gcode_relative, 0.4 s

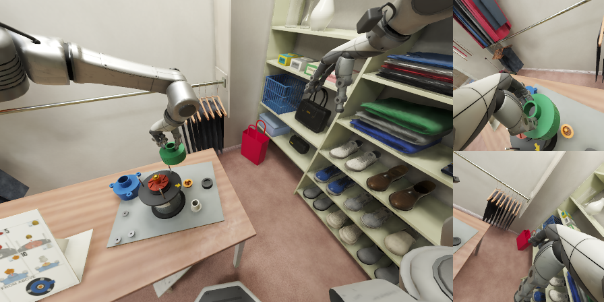R 499 -324 527, 0 0 -100, 100 0 0, 104, tips 9 -10 133, 25 112 135, 7 113 135, -11 113 131. L 620 146 307, 1 -1 -100, -36 -93 0, 33, tips 15 -27 134, 26 -75 135, 7 -76 135, -11 -47 61. Base. Camera 138 -13 699, 73 -10 -68, -13 -99 0

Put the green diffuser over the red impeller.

T2 G91 G1 X-60.4 Y54.3 Z-2.9 A0.1 B0.1 C12.8 S18.0
